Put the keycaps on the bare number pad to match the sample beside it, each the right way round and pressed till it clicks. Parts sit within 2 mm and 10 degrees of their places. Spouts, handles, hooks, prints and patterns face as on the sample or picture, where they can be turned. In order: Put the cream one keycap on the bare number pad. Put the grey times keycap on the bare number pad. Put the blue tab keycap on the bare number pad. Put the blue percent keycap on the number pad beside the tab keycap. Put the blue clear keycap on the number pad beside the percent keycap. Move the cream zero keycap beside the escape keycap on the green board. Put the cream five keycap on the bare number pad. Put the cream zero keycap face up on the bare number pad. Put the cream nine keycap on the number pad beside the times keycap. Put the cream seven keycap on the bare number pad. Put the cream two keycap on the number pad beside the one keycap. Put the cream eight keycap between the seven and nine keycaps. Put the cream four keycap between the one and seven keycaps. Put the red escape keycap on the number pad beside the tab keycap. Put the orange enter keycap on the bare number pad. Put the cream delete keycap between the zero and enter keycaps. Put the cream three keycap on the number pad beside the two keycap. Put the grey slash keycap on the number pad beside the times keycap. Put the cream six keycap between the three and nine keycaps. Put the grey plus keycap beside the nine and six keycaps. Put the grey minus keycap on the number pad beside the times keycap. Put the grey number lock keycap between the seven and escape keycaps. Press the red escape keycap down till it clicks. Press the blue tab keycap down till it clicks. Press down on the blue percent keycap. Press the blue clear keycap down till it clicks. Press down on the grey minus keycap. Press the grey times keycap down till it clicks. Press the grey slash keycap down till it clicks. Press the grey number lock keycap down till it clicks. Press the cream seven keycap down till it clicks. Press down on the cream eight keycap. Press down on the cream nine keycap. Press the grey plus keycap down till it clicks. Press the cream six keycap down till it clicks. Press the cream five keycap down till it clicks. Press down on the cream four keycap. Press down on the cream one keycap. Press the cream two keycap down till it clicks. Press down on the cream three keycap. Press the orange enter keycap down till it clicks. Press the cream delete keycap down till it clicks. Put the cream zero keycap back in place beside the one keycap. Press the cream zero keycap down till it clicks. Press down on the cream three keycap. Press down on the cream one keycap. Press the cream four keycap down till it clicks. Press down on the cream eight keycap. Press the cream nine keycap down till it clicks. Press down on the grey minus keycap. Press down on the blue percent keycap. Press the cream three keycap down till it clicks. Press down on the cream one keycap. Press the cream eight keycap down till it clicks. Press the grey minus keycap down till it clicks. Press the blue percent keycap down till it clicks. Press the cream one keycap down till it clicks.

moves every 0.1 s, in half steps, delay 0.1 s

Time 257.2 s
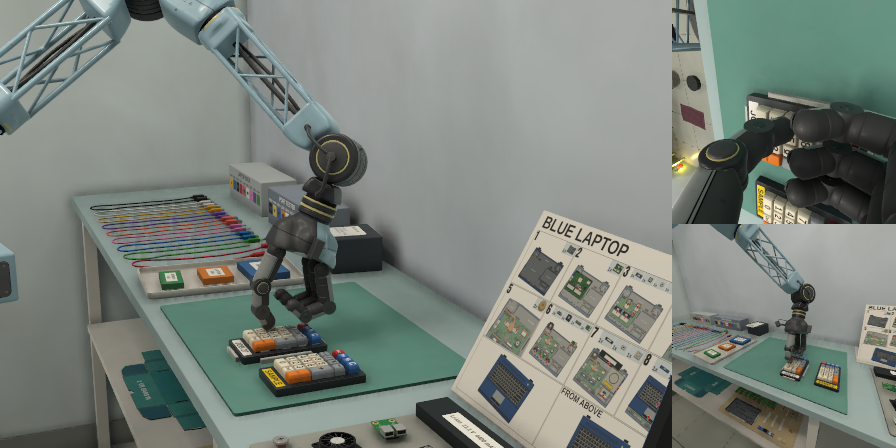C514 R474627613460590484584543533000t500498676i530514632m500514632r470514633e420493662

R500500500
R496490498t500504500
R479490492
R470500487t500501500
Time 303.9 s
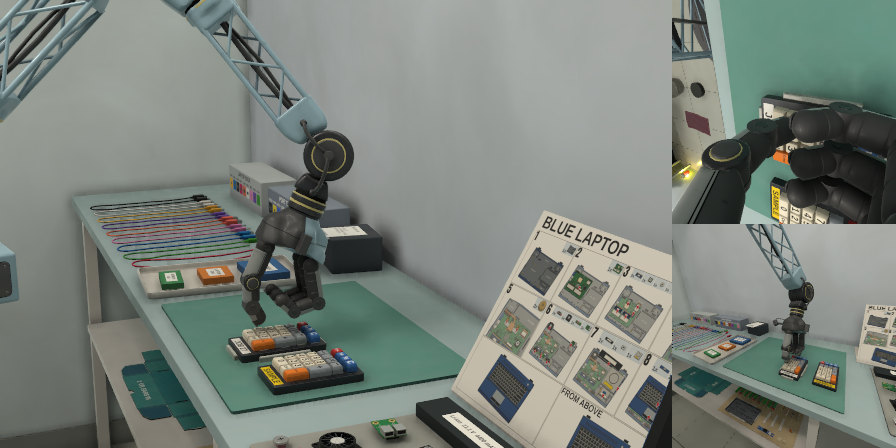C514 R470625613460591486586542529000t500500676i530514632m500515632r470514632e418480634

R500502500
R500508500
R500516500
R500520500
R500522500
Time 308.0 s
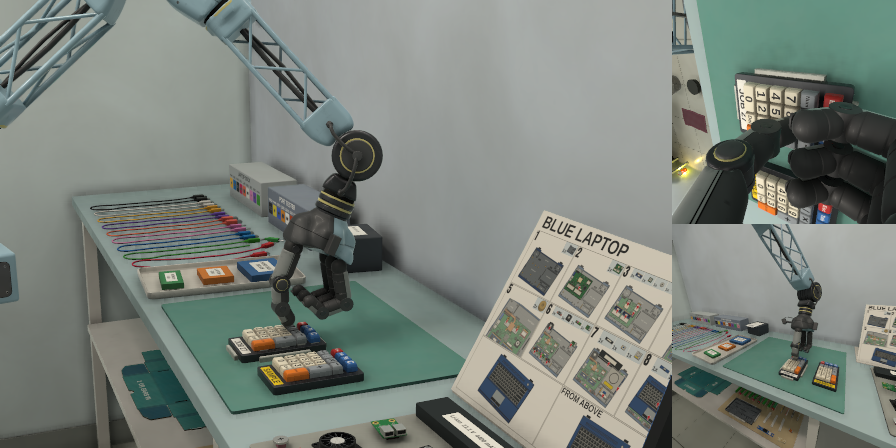C514 R483625609460591486586542529000t500502676i530514632m500515632r470514632e424486632

R531504472
R522504481
Rt500499500
hold
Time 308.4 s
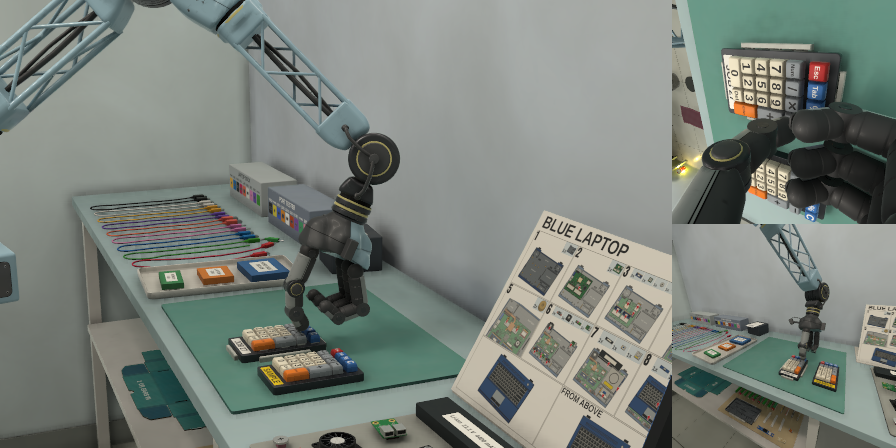C514 R488625605460591486586542529000t500500676i530514632m500515632r470514632e428489630

hold
R500508500
R500516500
R498520500
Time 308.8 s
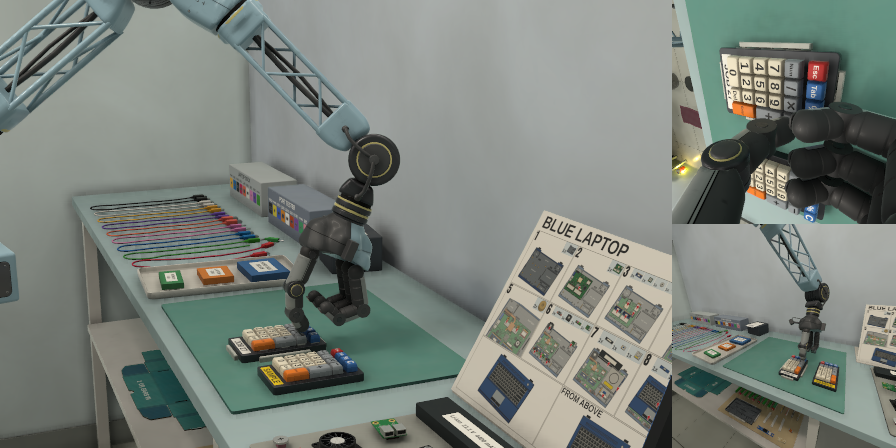C514 R488626605460591486586542529000t500500676i530514632m500515632r470514632e428490630

R496522500
R496526498
R496528498t500501501
R496528500
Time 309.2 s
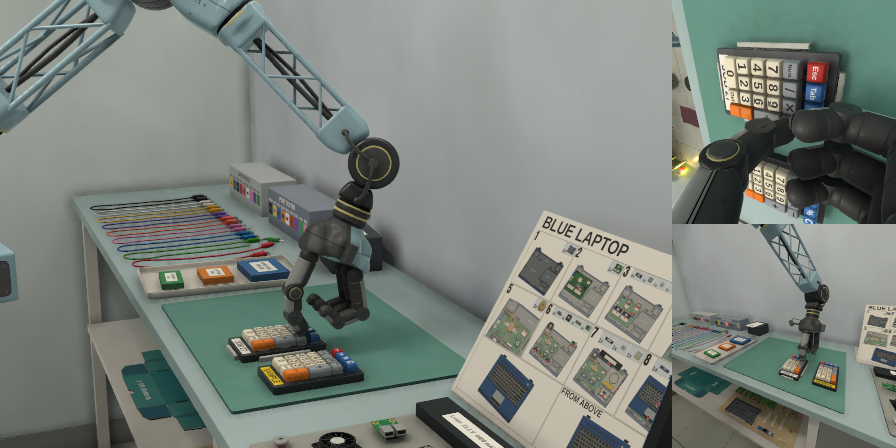C514 R487627605460591486586542529000t500499675i530514632m500515632r470514632e429490630

Rt500502501
hold
hold
R498510500t500502502
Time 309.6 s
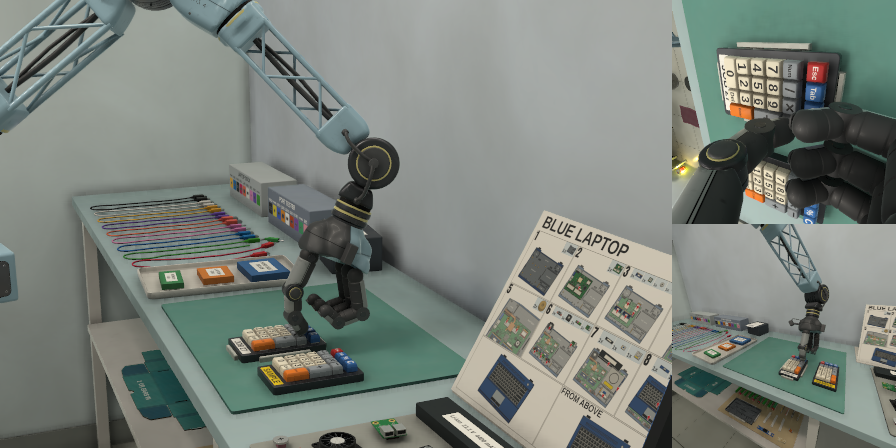C514 R487627605460591486586542529000t500499675i530514632m500515632r470514632e429490630

R500496502
R502490504
R505488507
R515492524t500500499
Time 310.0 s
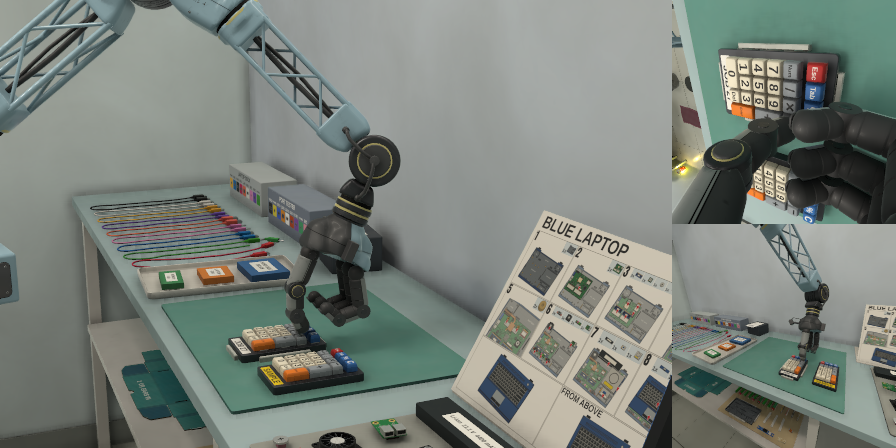C514 R488625606460591486586542529000t500501677i530514632m500515632r470514632e428489630

R523500540t500499499
R518504532
hold
R500498498
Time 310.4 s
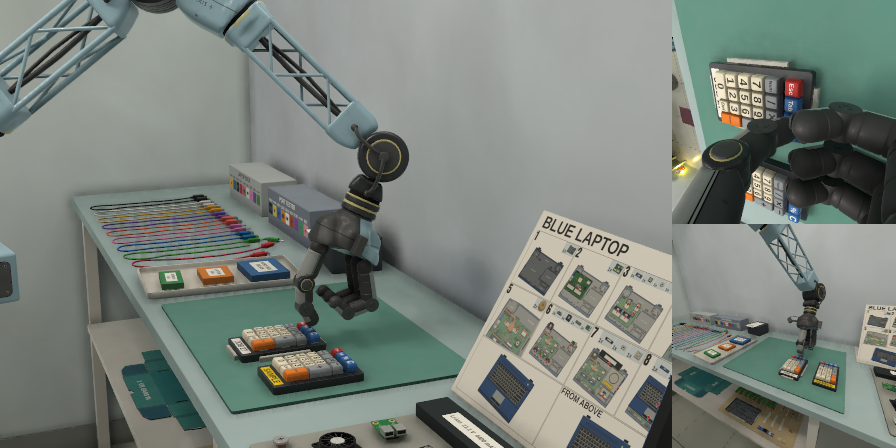C514 R491625611460591486586542529000t500500676i530514632m500515632r470514632e429491632

hold
R500502500
R500508500
R500516500
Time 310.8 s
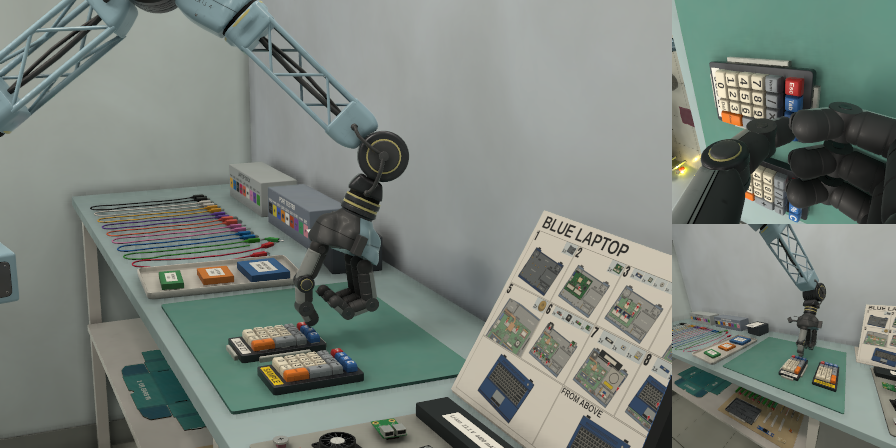C514 R491626611460591486586542529000t500500676i530514632m500515632r470514632e429491632

R498520500
R498522498
R496526498
R496530498t500501501
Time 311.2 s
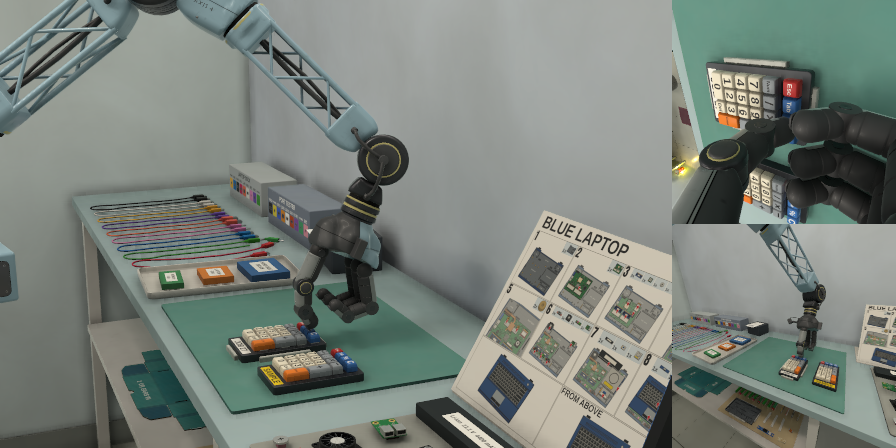C514 R491627611460591486586542529000t500499675i530514632m500515632r470514632e430492632

hold
Rt500502501
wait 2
R498510500t500502502
R500494500t500503502
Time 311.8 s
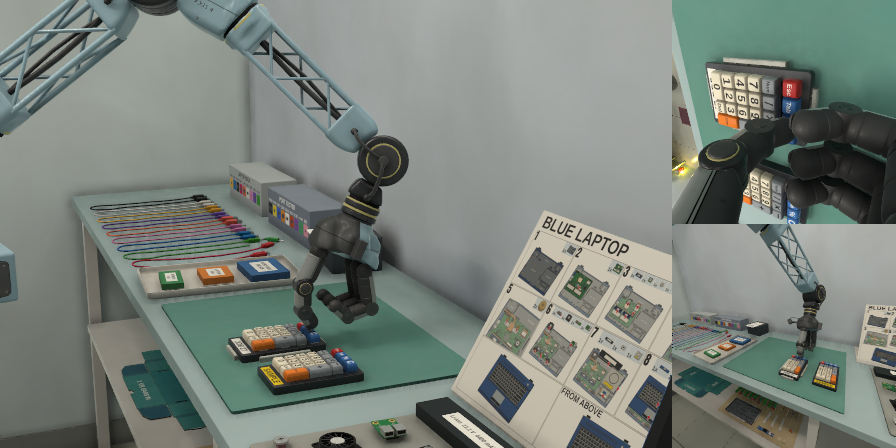C514 R491627611460591486586542529000t500499675i530514632m500515632r470514632e430492632

R492488501t500502502
R478488502
R448492504t500499499
R420496507
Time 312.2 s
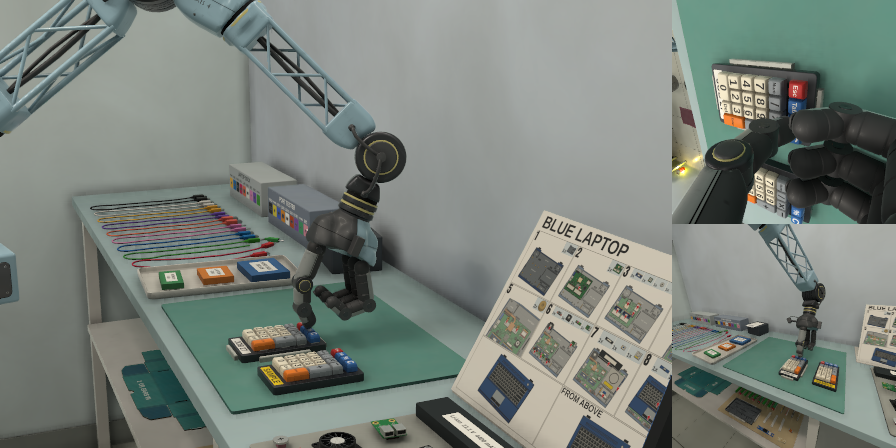C514 R488625612460591486586542529000t500501677i530514632m500515632r470514632e426488632

R408500506
R420502507
R452502503
hold
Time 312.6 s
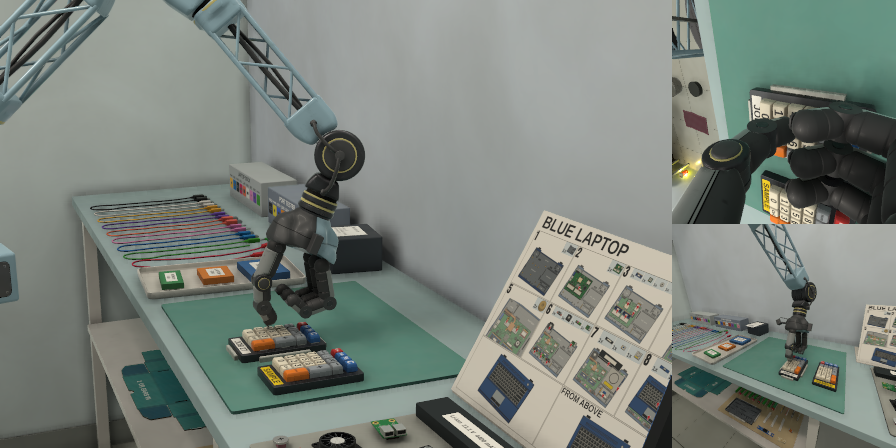C514 R471625613460591486586542529000t500500676i530514632m500515632r470514632e418480633

hold
hold
R500508500
R500516500
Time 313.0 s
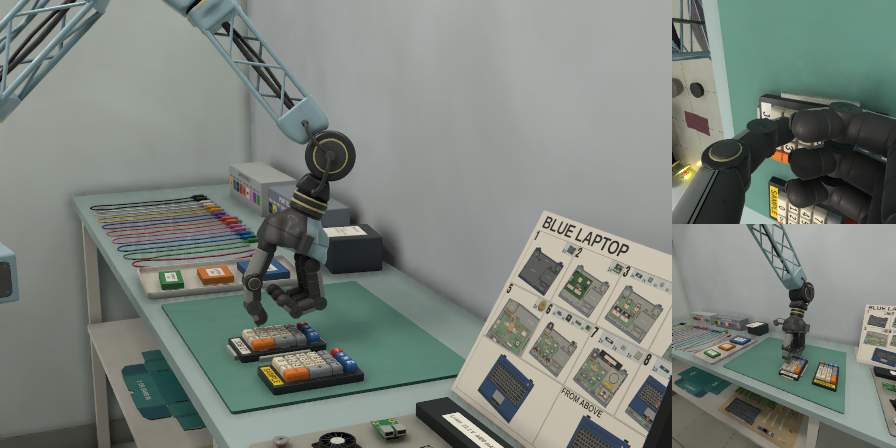C514 R470625613460591486586542529000t500500676i530514632m500515632r470514632e418480633

R498522500
R498522500
R496526500
R496528498
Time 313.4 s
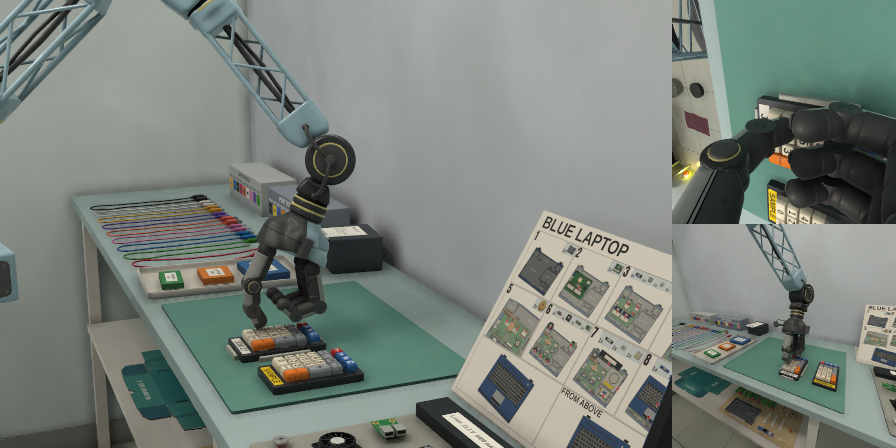C514 R470627613460591486586542529000t500499675i530514632m500515632r470514632e419481633

R496528498t500502501
Rt500502501
hold
Rt500503501
R496526500
R498510500t500503502
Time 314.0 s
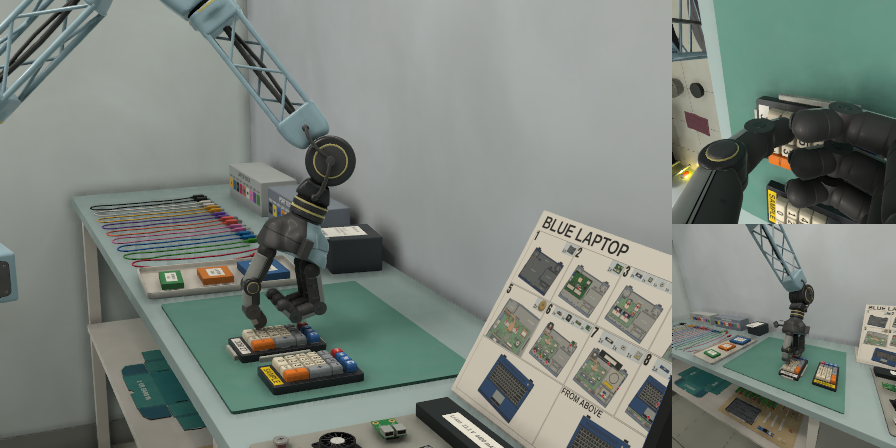C514 R470627613460591486586542529000t500499675i530514632m500515632r470514632e419481633

R500494500
R500488500
R500484500
R508484501t500499500
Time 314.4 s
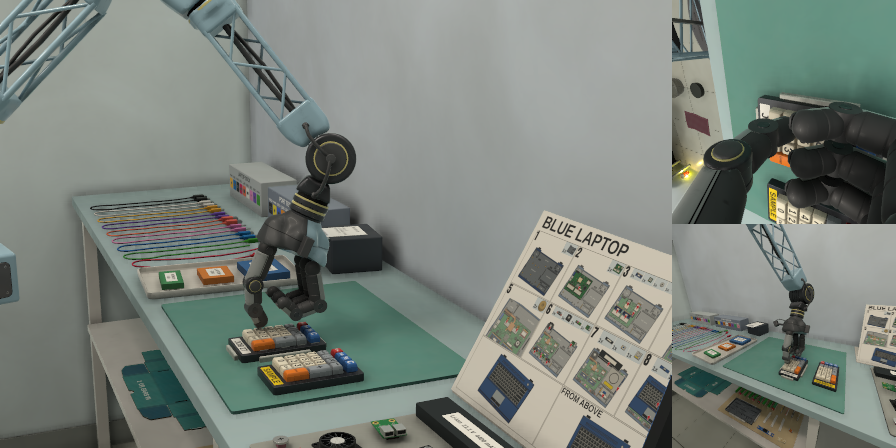C514 R470625613460591486586542529000t500502677i530514632m500515632r470514632e418480633

R520484502t500499499
R541476503
R561464507
R576456510t500499500
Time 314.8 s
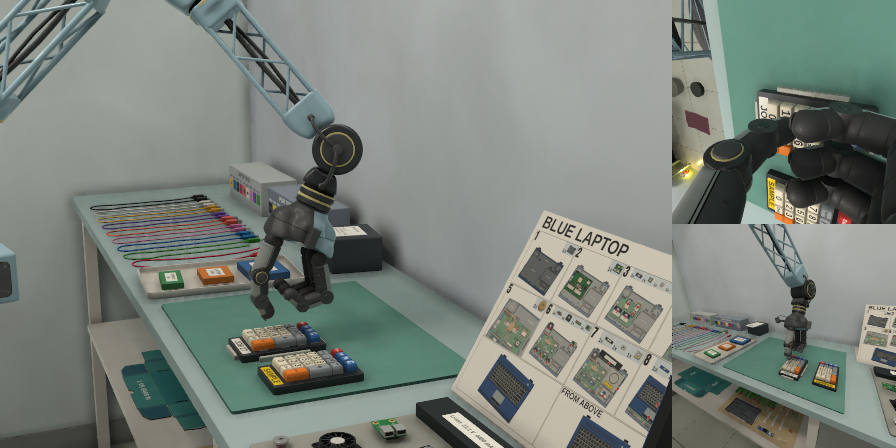C514 R476621613460591486586542529000t500501676i530514632m500515632r470514632e419481633

R582452509
R585450508
R585452508
R580456509
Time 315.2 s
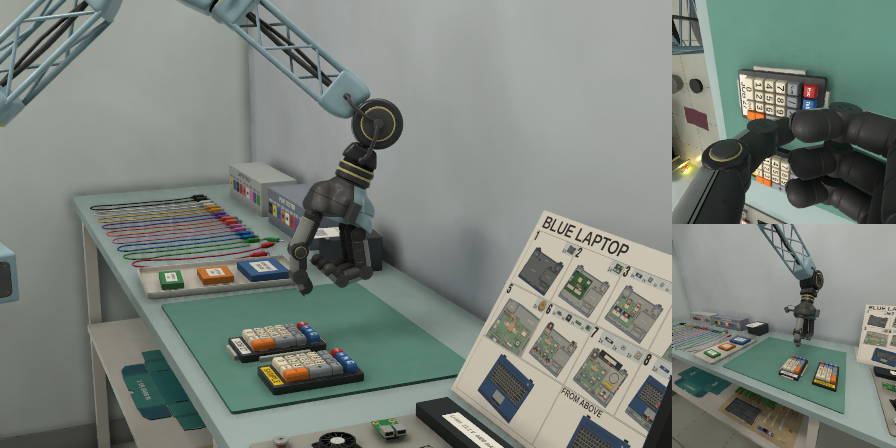C514 R493610615460591486586542529000t500500676i530514632m500515632r470514632e425487633

R569460506
R551470504
R530484503
R512494501
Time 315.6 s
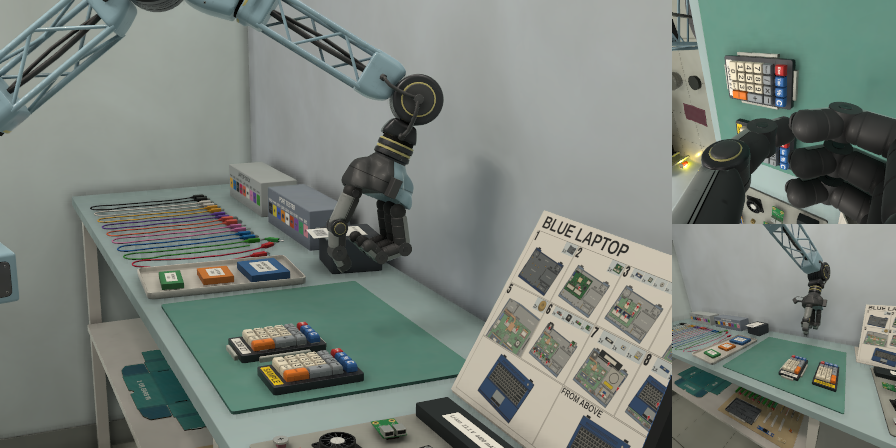C514 R507603617460591486586542529000t500500676i530514632m500515632r470514632e430492632

hold
hold
hold
Rt500495502i500502505m500501505r500501505
Rt500473509i500512526m500511526r500512526
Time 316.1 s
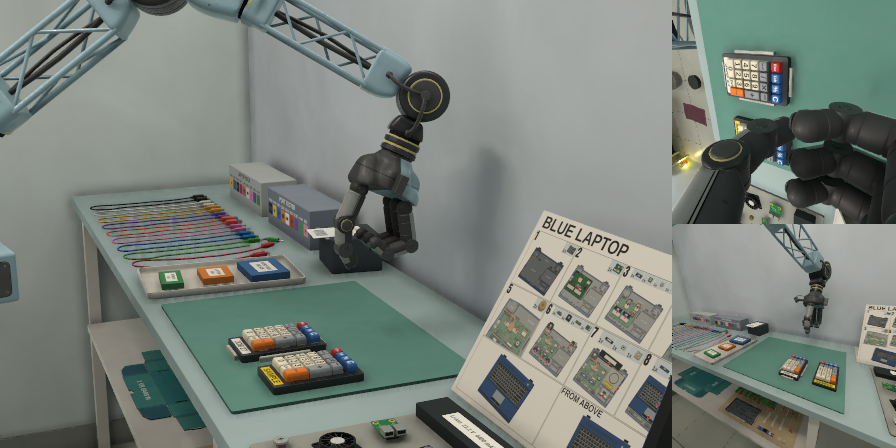C514 R507602617460591486586542529000t500498677i530515636m500515636r470515636e430492632

Rt500444509i500541544m500540544r500541544
Rt500431503i500560539m500560539r500560539
Rt500434494i500562518m500561518r500562518
Rt500454490m500538502r500538502
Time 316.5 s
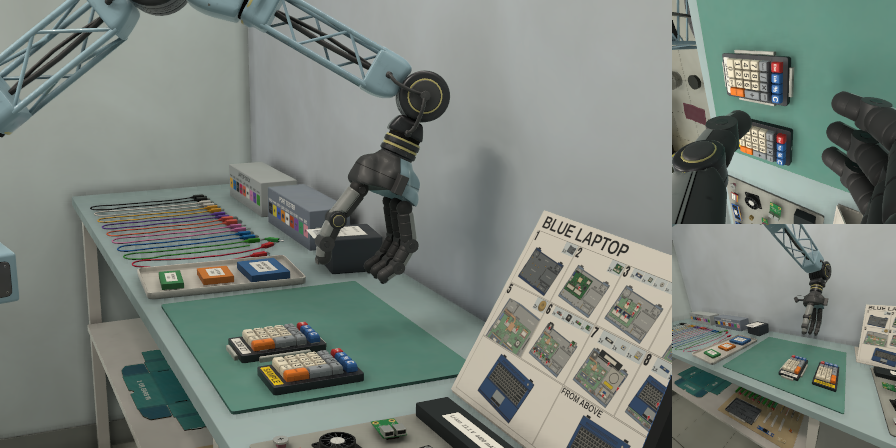C514 R507602617460591486586542529131t500426683i530581680m500581680r470581680e430492632

Rt500473491
Ri500505499m500505499r500505499
Rm500502499
hold
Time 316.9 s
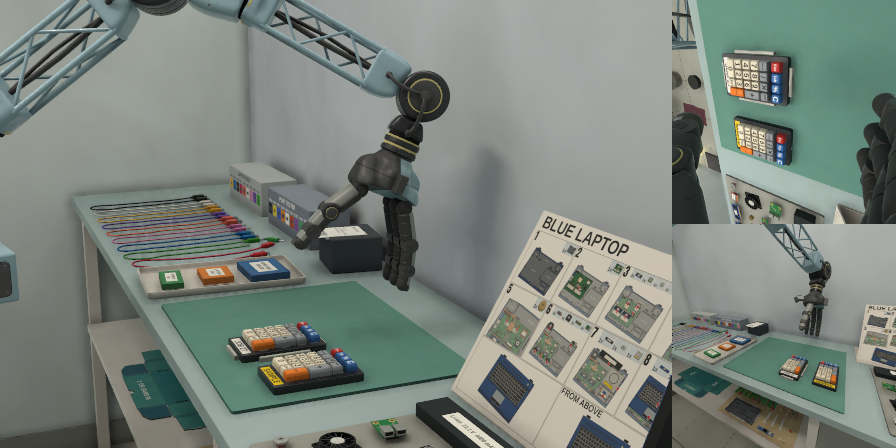C514 R507602617460591486586542529152t500409676i530590678m500590678r470591678e430492632

hold
hold
hold
hold
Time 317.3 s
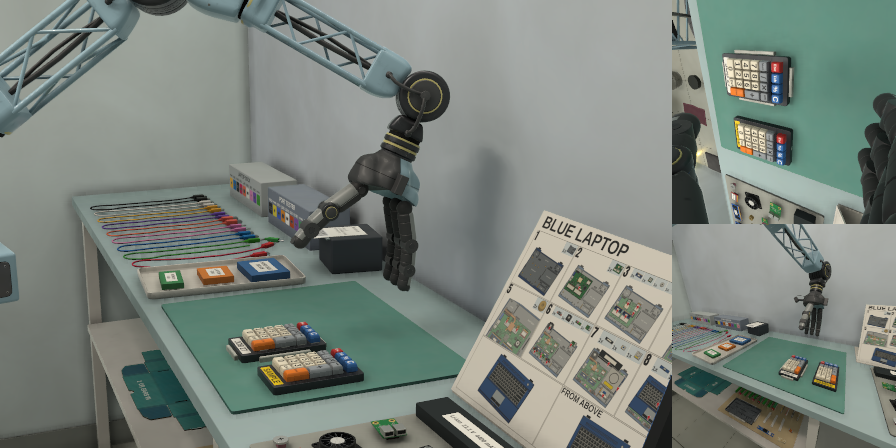C514 R507602617460591486586542529152t500407676i530590678m500590678r470591678e430492632

hold
hold
hold
hold
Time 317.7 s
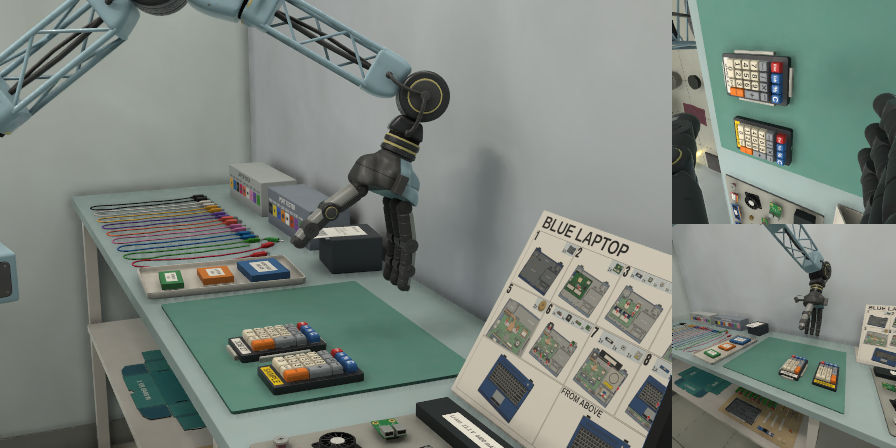C514 R507602617460591486586542529152t500407676i530590678m500590678r470591678e430492632

done
